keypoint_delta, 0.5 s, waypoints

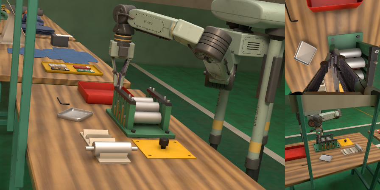R -47 342 1710, 0 100 0, 98 0 20, 5. Base. Camera 474, 3 22 98, 99 -13 0

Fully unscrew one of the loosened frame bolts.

R502501498517499476479500525 B500500500
